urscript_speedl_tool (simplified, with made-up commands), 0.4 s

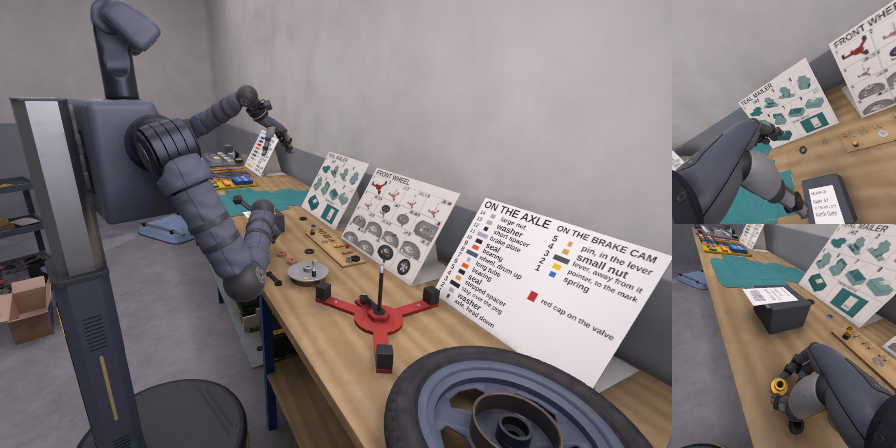R -268 504 1175, -39 91 15, 35 0 94, 12, tips 15 28 124, 16 65 125, 7 45 62, -10 43 56, -22 42 50. L -216 204 1370, 0 100 0, -75 0 -67, 96, tips 15 12 123, 21 -106 124, 4 -106 125, -13 -107 122, -28 -104 102. Base. Camera 523, 1 34 94, 100 -2 0

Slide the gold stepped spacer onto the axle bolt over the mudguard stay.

right: speedl(in_tool([-0.046, -0.043, -0.103, -0.04, 0.00, 0.09]), a=5)
right: rq_move(255)
right: set_thumb([0.000, 0.000, 0.000])
right: set_index([0.000, 0.000, 0.000])
right: set_middle([0.000, 0.000, 0.000])
right: set_ring([0.000, 0.000, 0.000])
right: set_little([0.000, 0.000, 0.000])
left: speedl(in_tool([0.000, 0.000, 0.000, 0.00, 0.00, 0.00]), a=5)
left: rq_move(0)
left: set_thumb([0.000, 0.000, 0.000])
left: set_index([0.000, 0.000, 0.000])
left: set_middle([0.000, 0.000, 0.000])
left: set_ring([0.000, 0.000, 0.000])
left: set_little([0.000, 0.000, 0.000])
set_base([0.000, 0.000, 0.000])
